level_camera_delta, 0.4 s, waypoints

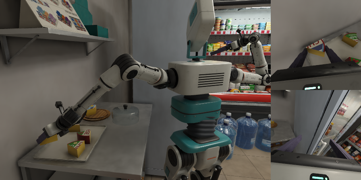R 633 32 1307, -58 36 73, 72 -19 67, 128. L -440 428 727, -69 61 39, 50 0 87, 79. Base. Camera 525, 0 25 97, 100 1 0

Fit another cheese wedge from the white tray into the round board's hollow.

R500500500 L502499497500532500496 B500500500
